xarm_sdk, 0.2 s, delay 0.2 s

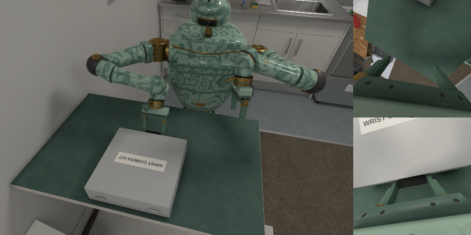R 484 -199 70, 45 -4 -89, -9 -100 0, 70. L 468 140 218, 26 3 -96, -95 -13 -27, 110. Base. Camera 1137 -24 798, -72 -8 -69, -13 99 1
right.set_servo_cartesian([483.7, -199.1, 70.0, -179.9, -27.0, -5.3])
right.set_gripper_position(541)
left.set_servo_cartesian([467.5, 140.5, 217.9, -164.5, -0.3, -82.0])
left.set_gripper_position(850)
base.move(0.0, 0.0, 0.0)

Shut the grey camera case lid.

right.set_servo_cartesian([483.1, -201.9, 69.5, -180.4, -26.7, -5.1])
right.set_gripper_position(485)
left.set_servo_cartesian([467.9, 139.3, 218.0, -164.5, -0.2, -82.0])
base.move(0.0, -0.1, 0.0)
